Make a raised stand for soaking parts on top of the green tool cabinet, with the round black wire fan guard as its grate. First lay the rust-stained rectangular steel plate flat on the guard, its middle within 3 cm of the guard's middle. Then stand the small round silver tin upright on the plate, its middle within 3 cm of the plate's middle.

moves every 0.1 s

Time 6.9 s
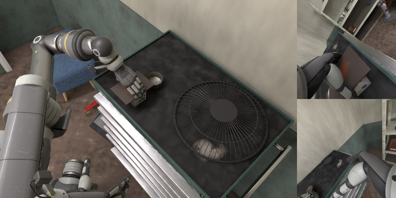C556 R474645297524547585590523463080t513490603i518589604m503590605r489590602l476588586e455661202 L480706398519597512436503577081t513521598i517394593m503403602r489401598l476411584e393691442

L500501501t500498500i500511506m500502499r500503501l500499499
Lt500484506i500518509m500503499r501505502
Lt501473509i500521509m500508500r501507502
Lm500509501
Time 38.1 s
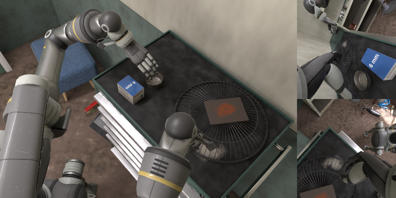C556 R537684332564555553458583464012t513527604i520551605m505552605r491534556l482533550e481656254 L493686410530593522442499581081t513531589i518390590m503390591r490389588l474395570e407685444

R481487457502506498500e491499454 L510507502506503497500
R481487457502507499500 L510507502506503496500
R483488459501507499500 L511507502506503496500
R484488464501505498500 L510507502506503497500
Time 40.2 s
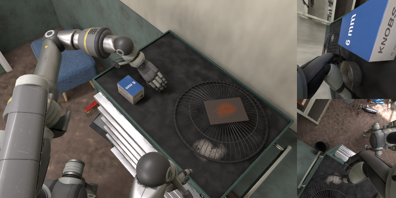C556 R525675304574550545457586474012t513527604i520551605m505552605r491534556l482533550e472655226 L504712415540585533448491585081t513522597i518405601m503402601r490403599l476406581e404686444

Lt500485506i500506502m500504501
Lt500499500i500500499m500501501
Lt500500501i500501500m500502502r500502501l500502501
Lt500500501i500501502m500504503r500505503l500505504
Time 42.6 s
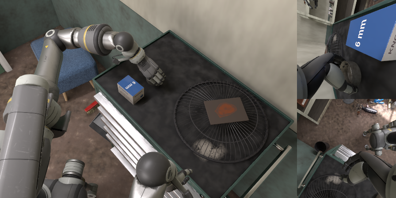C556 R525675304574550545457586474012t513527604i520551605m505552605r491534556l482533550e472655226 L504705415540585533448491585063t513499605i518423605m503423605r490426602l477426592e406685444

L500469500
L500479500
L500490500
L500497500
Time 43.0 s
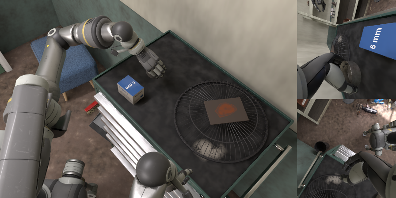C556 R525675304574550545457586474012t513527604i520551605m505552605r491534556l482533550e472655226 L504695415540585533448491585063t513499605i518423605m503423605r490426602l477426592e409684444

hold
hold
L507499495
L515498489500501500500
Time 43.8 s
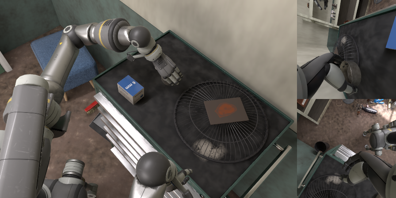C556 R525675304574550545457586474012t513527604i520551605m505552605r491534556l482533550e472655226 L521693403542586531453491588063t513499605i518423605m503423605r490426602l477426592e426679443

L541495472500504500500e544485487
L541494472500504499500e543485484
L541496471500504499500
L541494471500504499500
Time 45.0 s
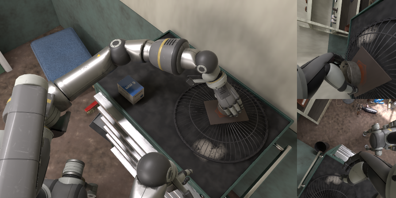C556 R525675304574550545457586474012t513527604i520551605m505552605r491534556l482533550e472655226 L568692370546586524468491594063t513499605i518423605m503423605r490426602l477426592e473668412

L501512500499500499500
L500511500
L500508500
hold
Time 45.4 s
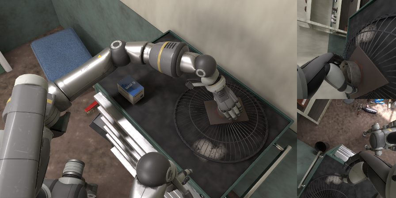C556 R525675304574550545457586474012t513527604i520551605m505552605r491534556l482533550e472655226 L568696370546586523468492594063t513499605i518423605m503423605r490426602l477426592e473670413

hold
Lt499490500i499506500m501503500
Lt500497500i500502500m500501500r500501500
Lt500501500i500499500m500499500r500499500
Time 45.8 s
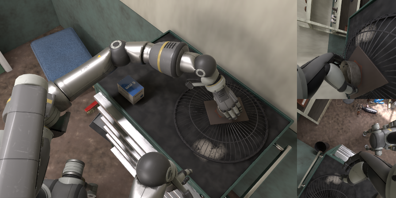C556 R525675304574550545457586474012t513527604i520551605m505552605r491534556l482533550e472655226 L568696370546586523468492594065t513500604i518423605m503422605r490426602l477426592e473670413

Ll500499500
Li500499500m500499500r500498500l501500500
Lt500501500i500499500m500499500l500499500
Lt500503500i500497500m500497500r500497500l500497499
Lt500507500i500495501m500493500r500492500l499492497
Lt500509499i500491499m500490500r500488500l500492497
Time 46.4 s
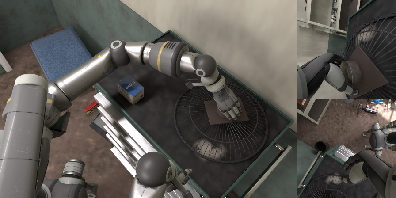C556 R525675304574550545457586474012t513527604i520551605m505552605r491534556l482533550e472655226 L568696371546586523468492594073t512504604i518418606m503419605r490422602l477423591e473670413

Lt500508498i500491498m500490499r500489499l500491496
Lr500492499
Lr500495499l500496498
L499498500l499496497
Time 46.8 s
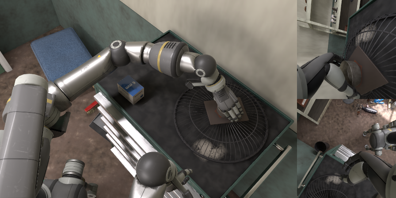C556 R525675304574550545457586474012t513527604i520551605m505552605r491534556l482533550e472655226 L568696371546585523468492594081t512512603i518411604m503409604r489410601l477414587e473670413

L497491498r500499500
L495481497
L491467495e497483499
L487457493e496478498
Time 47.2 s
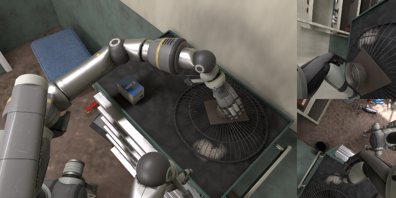C556 R525675305574550545457586474012t513527604i520551605m505552605r491534556l482533550e472655226 L566687369546585523468492594081t512512602i518411604m503409604r489408601l477413586e472666413

L486453493e497478496
L487456493e498480495
L490466495
L494478497
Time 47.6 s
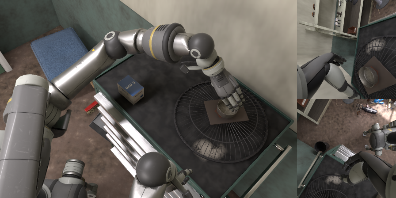C556 R525675304574550545457586474012t513527604i520551605m505552605r491534556l482533550e472655226 L560669366546585523468492594081t512512602i518411604m503409604r489409601l477413586e471658411

L497488499
hold
hold
hold
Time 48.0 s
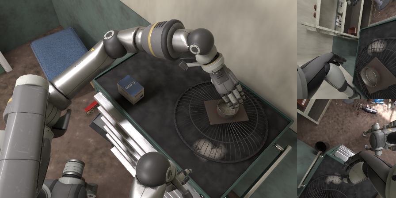C556 R525675304574550545457586474012t513527604i520551605m505552605r491534556l482533550e472655226 L560666366546586523468492594081t512512602i518411604m503409604r489409601l477413586e471657410

hold
Rt500497500i500503500m500503500
Rt500494500i500506500m500506500
Rt500491500i500509500m500509500
Rt500489500i500511500m500511500
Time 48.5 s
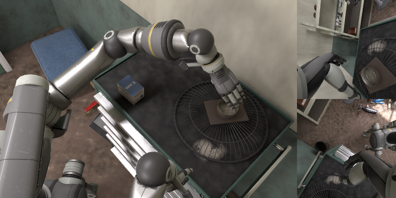C556 R525675304574550545457586474022t512522604i520557605m505557605r491534556l482533550e472655226 L560666366546585523468492594081t512512602i518411604m503409604r489409601l477412586e471657410

Rt500488500i500511500m500511500 Ll500498499
Rt500488500i500511500m500511500
Ri500508500m500508500
hold
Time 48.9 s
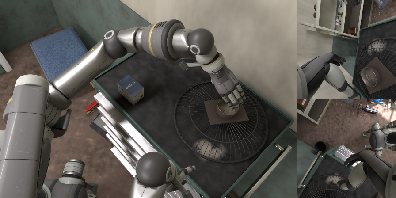C556 R525675304574550545457586474048t512509604i520570605m505570605r491534556l482533550e472655226 L560666366546585523468492594081t512512602i518411604m503409604r489409601l477411585e471657410

hold
hold
hold
hold
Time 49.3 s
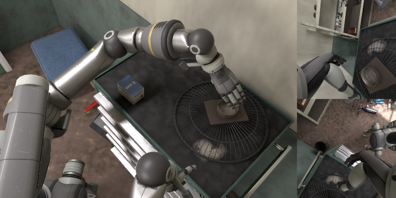C556 R525675304574550545457586474052t512507604i520572605m505572605r491534556l482533550e472655226 L560666366546585523468492594081t512512602i518411604m503409604r489409601l477411585e471657410

hold
hold
hold
hold
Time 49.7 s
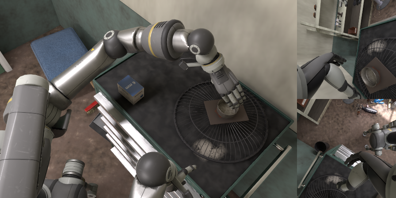C556 R525675304574550545457586474052t512507604i520572605m505572605r491534556l482533550e472655226 L560666366546585523468492594081t512512602i518411604m503409604r489409601l477411585e471657410

done
